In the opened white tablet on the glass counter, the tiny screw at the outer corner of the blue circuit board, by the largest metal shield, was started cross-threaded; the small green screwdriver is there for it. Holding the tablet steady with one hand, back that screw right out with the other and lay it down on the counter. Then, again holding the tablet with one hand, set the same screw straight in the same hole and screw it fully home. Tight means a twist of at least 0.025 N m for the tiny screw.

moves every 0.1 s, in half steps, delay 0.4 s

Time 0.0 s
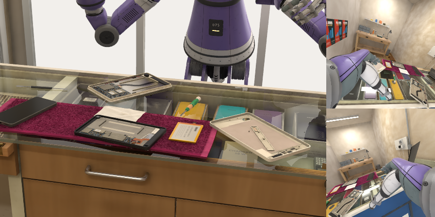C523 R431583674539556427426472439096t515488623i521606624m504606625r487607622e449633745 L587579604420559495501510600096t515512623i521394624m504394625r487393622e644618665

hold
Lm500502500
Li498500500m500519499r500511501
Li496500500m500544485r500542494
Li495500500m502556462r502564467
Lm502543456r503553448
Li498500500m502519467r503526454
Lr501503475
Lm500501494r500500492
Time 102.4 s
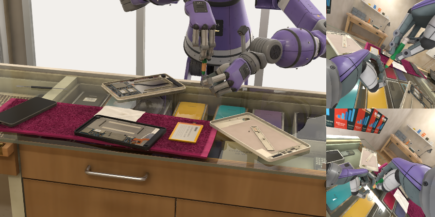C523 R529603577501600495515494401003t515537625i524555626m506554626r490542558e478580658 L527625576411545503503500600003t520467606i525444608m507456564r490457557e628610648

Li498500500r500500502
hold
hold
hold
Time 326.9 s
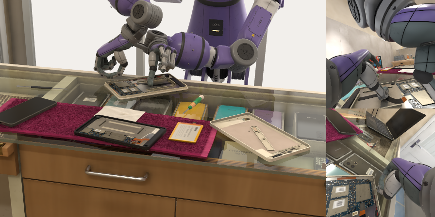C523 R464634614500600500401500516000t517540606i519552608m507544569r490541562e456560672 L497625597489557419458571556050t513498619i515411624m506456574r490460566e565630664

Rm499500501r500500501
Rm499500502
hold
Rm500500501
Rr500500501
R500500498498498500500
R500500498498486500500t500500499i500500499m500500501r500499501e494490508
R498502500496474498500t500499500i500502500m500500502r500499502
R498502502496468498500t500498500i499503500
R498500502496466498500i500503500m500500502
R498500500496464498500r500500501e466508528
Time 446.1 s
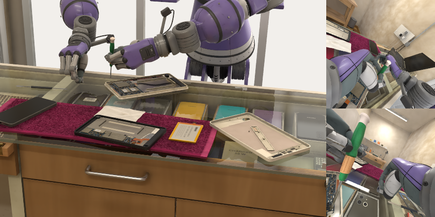C523 R443629586504582443478445419000t517540606i519553608m507544571r490541563e431578702 L464613604420530551549485586002t518466606i519443607m506455565r490457557e575575638

L500506500
L500512500
L500514500
L500512500
L500508500
L500506500
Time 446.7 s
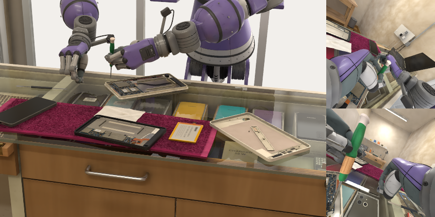C523 R443629586504582443478445419000t517540606i519553608m507544571r490541563e431578702 L464614604420530551549485586002t518466606i519443607m506455565r490457557e575574638

hold
hold
hold
hold
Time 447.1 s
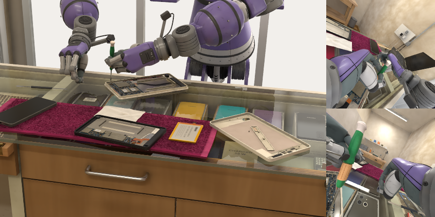C523 R443629586504582443478445419000t517540606i519553608m507544571r490541563e431578702 L464616604420530551549485586002t518466606i519443607m506455565r490457557e575576638

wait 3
L500500502
L500502504
L498504502
L498506500
L500506500
hold
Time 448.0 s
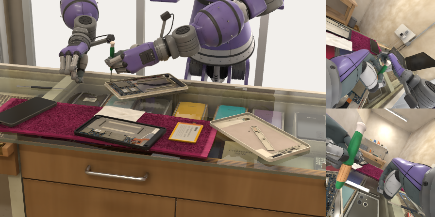C523 R443629586504582443478445419000t517540606i519553608m507544571r490541563e431578702 L464616604420530551549485586002t518466606i519443607m506455565r490457557e575577638

L500504500
hold
Lt499497498
Lt499496498i501505498
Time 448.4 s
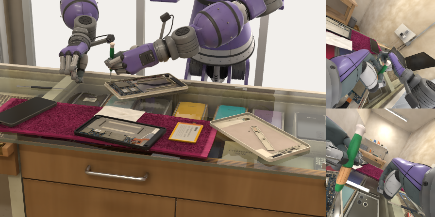C523 R443629586504582443478445419000t517540606i519553608m507544571r490541563e431578702 L464617604420530551549485586002t518466607i519443607m506455565r490457557e575577638

Lt499495498m500500499r500500499
Lt499494497i501506497m500500498
Li501507497
Lt499493496i501508496
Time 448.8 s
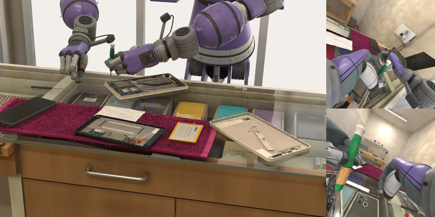C523 R443629586504582443478445419000t517540606i519553608m507544571r490541563e431578702 L464617604420530551549485586002t518466606i519443607m506455565r490457557e575578638

hold
L500504502r499500499
hold
hold
L500500500
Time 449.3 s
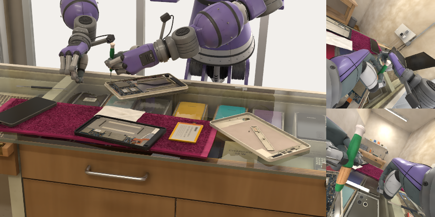C523 R443629586504582443478445419000t517540606i519553608m507544571r490541563e431578702 L464617604420530551549485586002t518466606i519443607m506455563r490457557e575577638

L500496500
L502496498
L506496496t499495498i501505498
L506500498t500498499i501503499
L502504500i501504498m500500501r500500501
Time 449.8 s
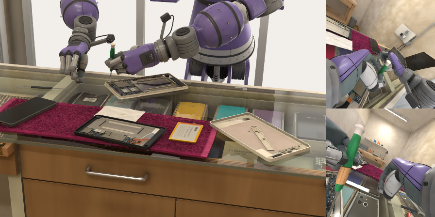C523 R443629586504582443478445419000t517540606i519553608m507544571r490541563e431578702 L464617604420530551549485586002t518466606i519443607m506455563r489457556e575577638

hold
L500504500m500500502r501500502
hold
hold
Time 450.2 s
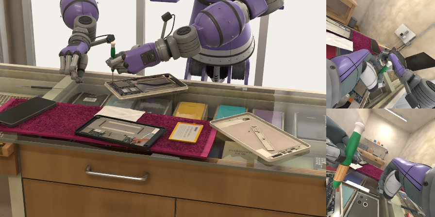C523 R443629586504582443478445419000t517540606i519553608m507544571r490541563e431578702 L465616604420530551549485586002t517466606i519443608m506455563r489457556e575577638

Lt500497498
Lt500496498i501505497m500500499r500500499
Lt500495498i501506497
Lt500494497m500500498
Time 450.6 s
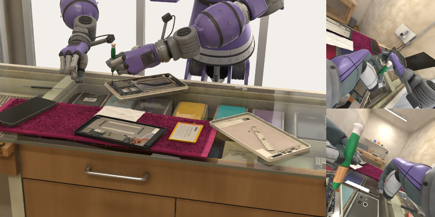C523 R443629586504582443478445419000t517540606i519553608m507544571r490541563e431578702 L465617604420530551549485586002t518466606i519443608m506455565r490457557e575577638

Lt500493497i501507496
Li501508496r499500499
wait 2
Lt500493496
L498498502
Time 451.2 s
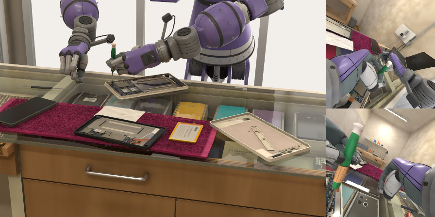C523 R443629586504582443478445419000t517540606i519553608m507544571r490541563e431578702 L465617604420530551549485586002t518466606i519443608m506455563r490457557e576577638

hold
L500496500t500494497i501507496
Lt500497498i501504497
Li501504498m500500501r500500501
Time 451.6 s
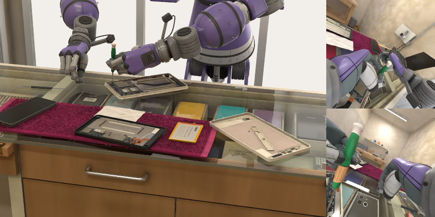C523 R443629586504582443478445419000t517540606i519553608m507544571r490541563e431578702 L465617604420530551549485586002t517466606i518443608m506455563r489457556e576577638

Lt501498499
Lm500500502
Lr501500501
hold
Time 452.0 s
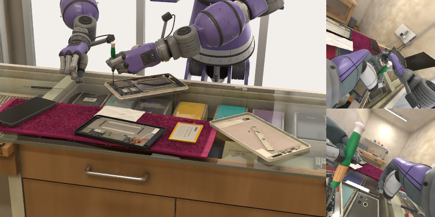C523 R443629586504582443478445419000t517540606i519553608m507544571r490541563e431578702 L465616604420530551549485586002t517466606i518443608m506455563r489457556e576577638

hold
L498498502
L498498504
L496498506
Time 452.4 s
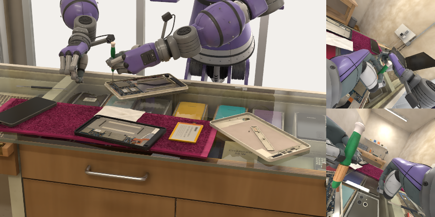C523 R443629586504582443478445419000t517540606i519553608m507544571r490541563e431578702 L465616604420530551549485586002t518466606i519443608m506455565r490457557e576577638

L496500506
hold
hold
hold
hold
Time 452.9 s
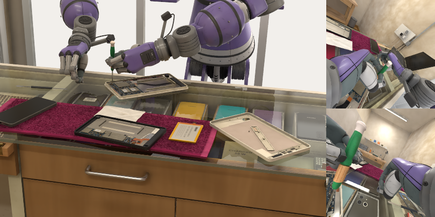C523 R443629586504582443478445419000t517540606i519553608m507544571r490541563e431578702 L465616605420530551549485586002t518466606i519443608m506455565r490457557e576577638

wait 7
L500502500
hold
L500504498
L500504498
hold
hold
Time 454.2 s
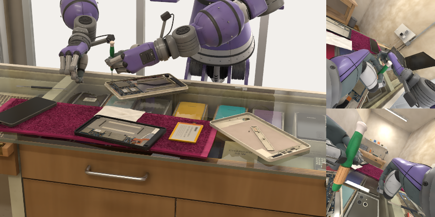C523 R443629586504582443478445419000t517540606i519553608m507544571r490541563e431578702 L464616605420530551549485586002t518466606i519443608m506455565r490457557e576577638

L500500502
hold
L502500502
L504500504
L506500504
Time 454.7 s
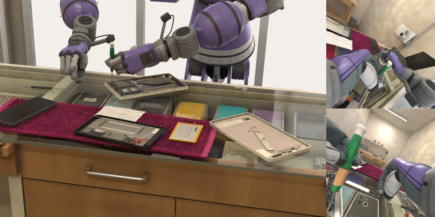C523 R443629586504582443478445419000t517540606i519553608m507544571r490541563e431578702 L464617605420530552549485586002t518466606i519443608m506455565r490457557e575577638

hold
L506498502
hold
L504500502
